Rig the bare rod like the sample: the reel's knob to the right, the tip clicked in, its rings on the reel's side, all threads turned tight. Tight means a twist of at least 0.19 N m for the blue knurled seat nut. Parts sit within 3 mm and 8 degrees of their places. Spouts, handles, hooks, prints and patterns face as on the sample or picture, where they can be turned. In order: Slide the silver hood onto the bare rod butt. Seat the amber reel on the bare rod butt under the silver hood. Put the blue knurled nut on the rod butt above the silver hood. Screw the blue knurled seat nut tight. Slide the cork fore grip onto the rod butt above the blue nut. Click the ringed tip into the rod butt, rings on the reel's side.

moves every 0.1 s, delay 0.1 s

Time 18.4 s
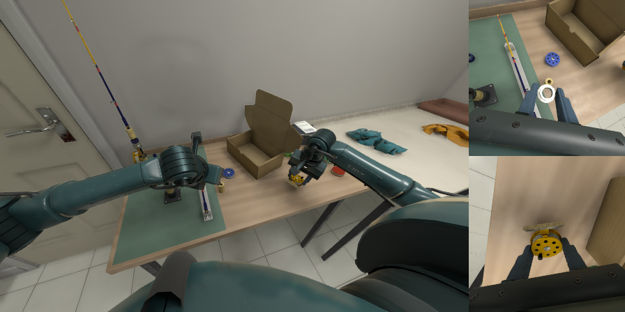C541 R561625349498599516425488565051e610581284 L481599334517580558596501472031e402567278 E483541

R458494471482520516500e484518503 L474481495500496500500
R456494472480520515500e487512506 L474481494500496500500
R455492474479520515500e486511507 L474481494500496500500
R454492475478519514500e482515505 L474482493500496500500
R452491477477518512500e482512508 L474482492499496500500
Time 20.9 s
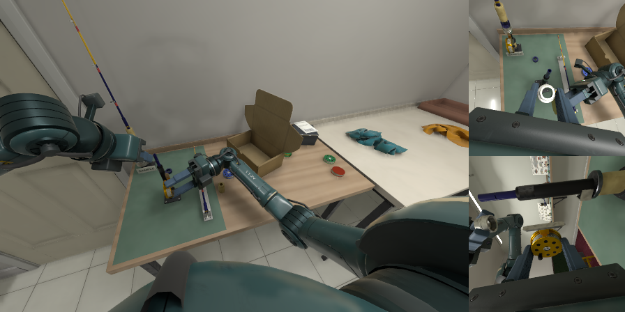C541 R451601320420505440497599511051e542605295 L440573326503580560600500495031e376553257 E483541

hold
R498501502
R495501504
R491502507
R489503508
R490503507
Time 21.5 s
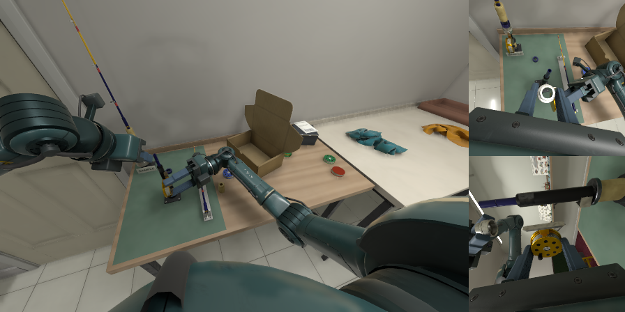C541 R449601322420505440497599511051e539604297 L440573326503580560600500495031e376553257 E483541

R494502505
R497500503
R499500501
hold
hold
R498501500
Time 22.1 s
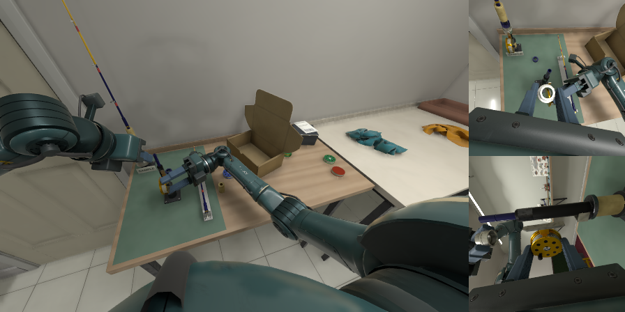C541 R446602324420505440497599511051e536601299 L440573326503580560600500495031e376553257 E483541

R495503501499501499500
R494504502
R495506503
R497508503500500499500
R499509501
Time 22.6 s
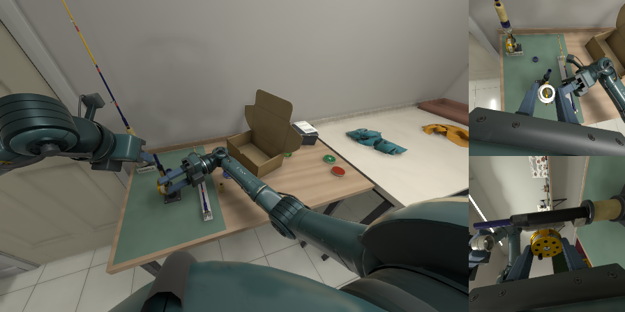C541 R444604325420505440498599511051e534601299 L440573326503580560600500495031e376553257 E483541

R500510500e496502497
R500511500
R500508500
R500506501
R500503500
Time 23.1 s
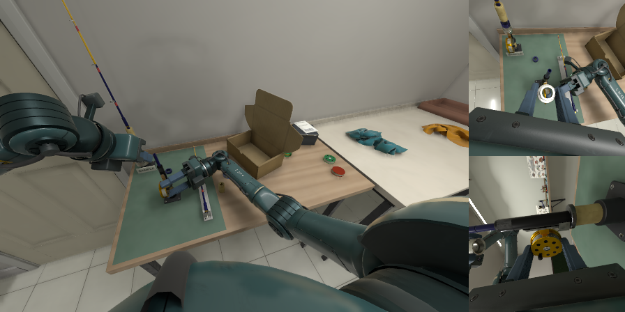C541 R444609325420506440499599511051e533601299 L440573326503580560600500495031e376553257 E483541

hold
hold
L500501507
L501502514
L501504523500501501500
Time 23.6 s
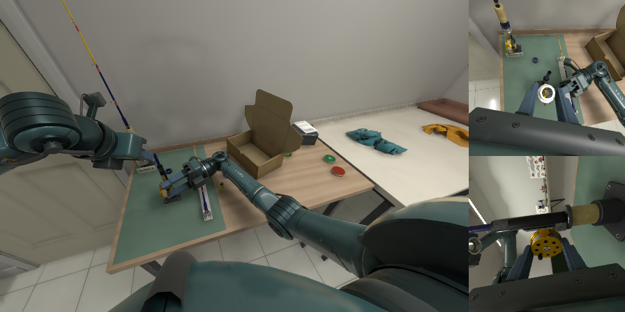C541 R444610325420506440499599511051e533600299 L440573328503580560600500495031e377553257 E483541

L501506528
L501510524
L501514515501500500500
L500517507
L500519502
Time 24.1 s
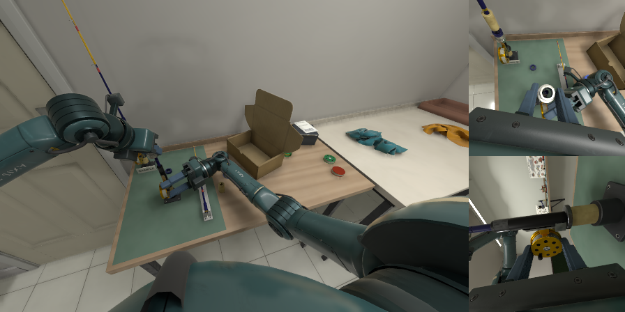C541 R444610325420506440499599511051e533600299 L440578339503580560600501494031e381555262 E483541

L499516501
L500512500
L500505500
hold
hold
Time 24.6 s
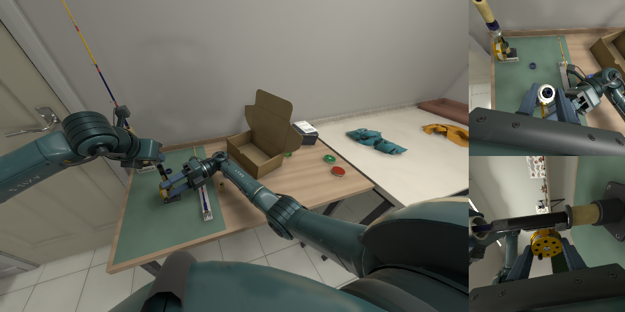C541 R444610325420506440499599511051e533600299 L440585339503580560600501494031e381559261 E483541

L500504500
L500508500
L500514500
L500517500
L500519500
L500520500e501505498
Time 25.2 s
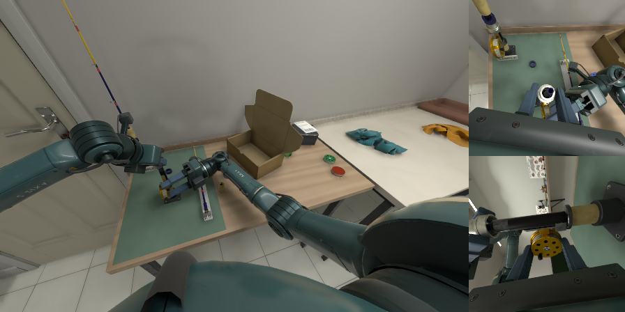C541 R444610325420506440499599511051e533600299 L440590339503580560600501494031e381561260 E483541

L500519500
L500518500499500501500
L500514500
L500511500
L500508500
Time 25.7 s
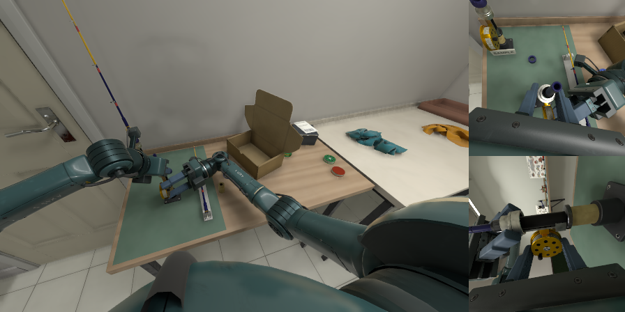C541 R444610325420506440499599511051e533600299 L441599339503580560600501494031e381565259 E483541

L499505500
hold
hold
R500500500500500500512 L500502500499500500510
R501499501 L500500499
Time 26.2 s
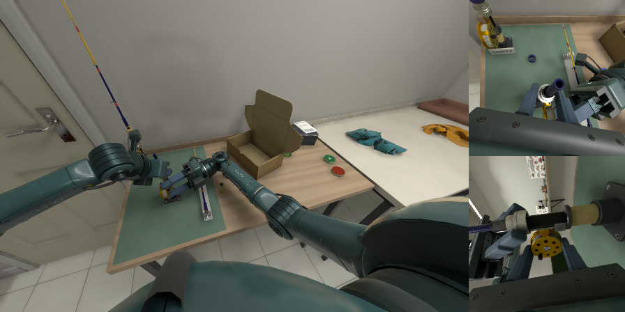C541 R444610326420506441499599510051e533600299 L441601339503580560600501494031e381566259 E483541

R506499504 L500495496
R512498509501500500500 L500489493
R519498514506502499500 L499484488
R524497516513504498493 L495482484
R528498515521505497500 L484486484499500500500
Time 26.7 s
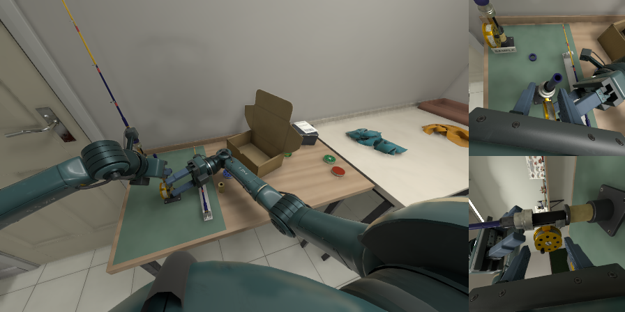C541 R448609329419508442500599514063e536600300 L440597336503580560600501494041e380564258 E483541

R529498512527506495494 L472493488497500500503
R530499510530507494500 L462500498496500500500
R531499510530507494495e539505495 L459506509496499500500
R532500510529506493500e537502494 L466514522496499500500
R533501509529505492496e537499494 L476520533496500500500
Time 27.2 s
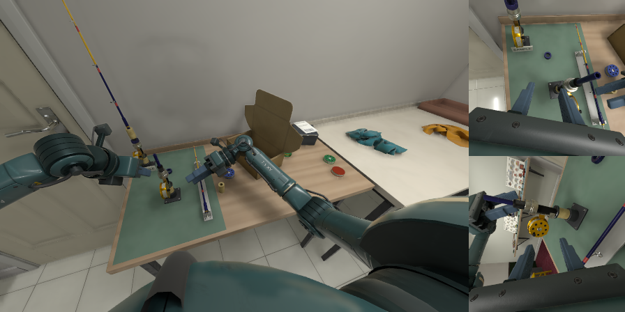C541 R464608336416540463513580558046e556603300 L425594333502583556600501494044e373560248 E483541

R534503509529505490500 L491524541495500500500
R534505509529505489500 L502526544495500500500
R533508510527504487500 L512527544495499500500
R532511509525503485500 L516528541495499500500
R527514509522502484500 L517527534496500501500
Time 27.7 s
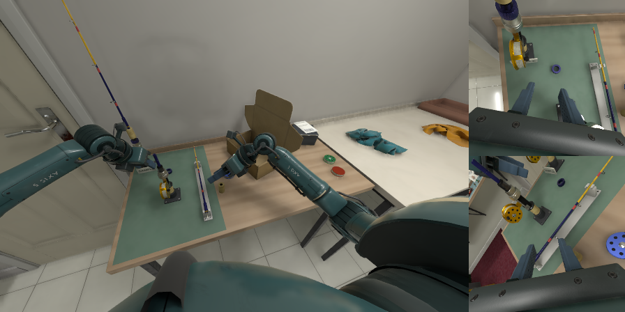C541 R483610340426568499531535588042e576601296 L421607354503588547600500495044e383564262 E483541

R520516507518502485500 L515524525497500501500
R510513505512501489500 L510516515498500500500
R503509503506501493500 L505509506
hold
R499501500501500499500 L500501500
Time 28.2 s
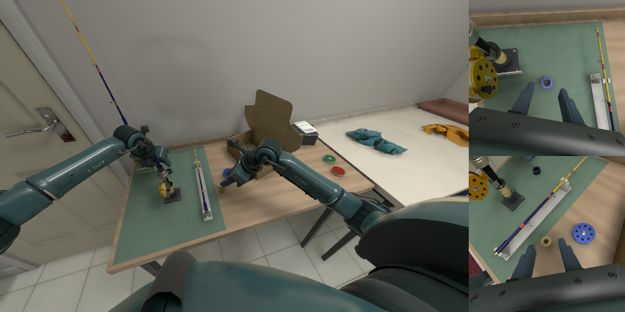C541 R492617343444580522538501593042e583598295 L427618366502591542600500495044e395567274 E483541

hold
R500500500
R500501500 L500501501
R497506500 L501506502
R494513500 L501511504
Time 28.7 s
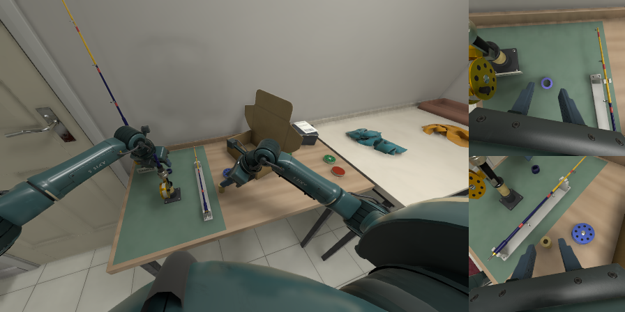C541 R492617344445580523538499593042e582598295 L427618366502590543600500495044e395567274 E483541

R491518501 L501516506
R490519502 L501519507
R491519502 L501519506
R493517502 L499517505500499501500
R494513502 L500513504
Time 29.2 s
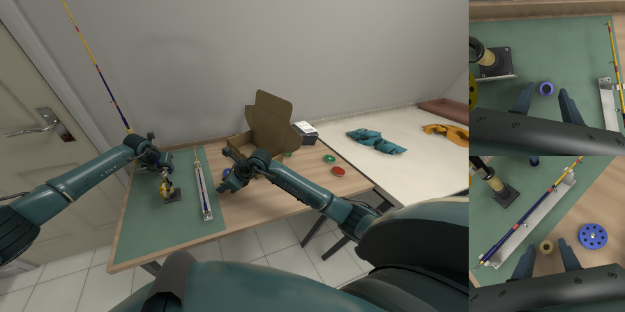C541 R487627344445580523537500593042e579601294 L428627369502591542600500495044e399570275 E483541

R496508501e494505497 L500509503500500500500
R498504501499500500500
L500501500
hold
R500499499500500500476 L500500500500500500477
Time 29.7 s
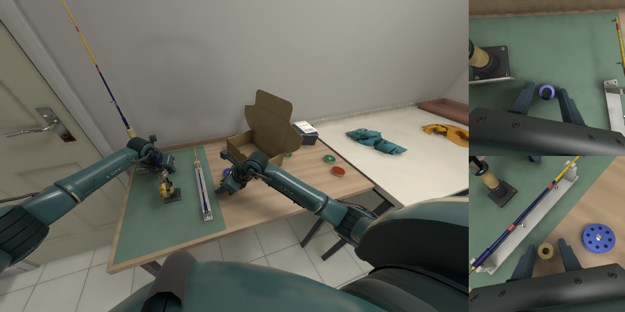C541 R486630345445580522537500593042e577603293 L428630370502591542600500495044e401572276 E483541

hold
L500500500
hold
hold
hold
R500500500500500500493 L500500500500500500493
R500500500500500500504 L500500500500500500504
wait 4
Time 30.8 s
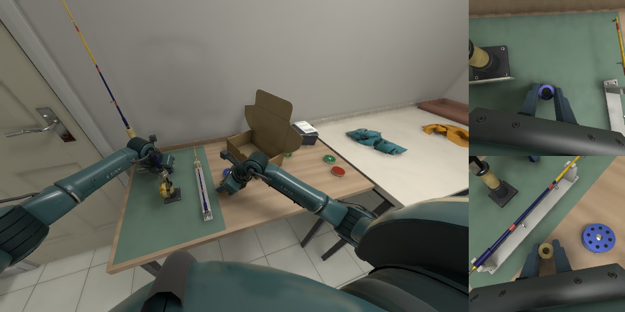C541 R486630345445580522537500593023e577603293 L428630370502591542600500495027e401572276 E483541

L500500500500500500510
L500500500500500500505
hold
hold
hold
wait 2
